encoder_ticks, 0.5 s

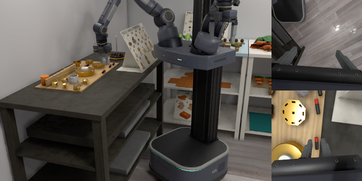R joints 11 43 -10 97 -34 46 -36, 435 -370 85, -16 -16 -98, -70 72 0, 24. L joints 25 -3 -5 102 -19 71 -31, 311 440 328, 0 0 -100, 9 100 0, 110. Torso joints 585. Base. Camera 1411 1241 581, -57 -74 -35, -79 61 -3
2175,2532,1931,3151,1665,2569,1635,24,2337,2017,1988,3214,1837,2854,1693,110,585,0,0,2048

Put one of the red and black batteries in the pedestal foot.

2152,2580,1941,3088,1691,2599,1673,24,2337,2016,1988,3214,1838,2854,1692,110,585,0,0,2048
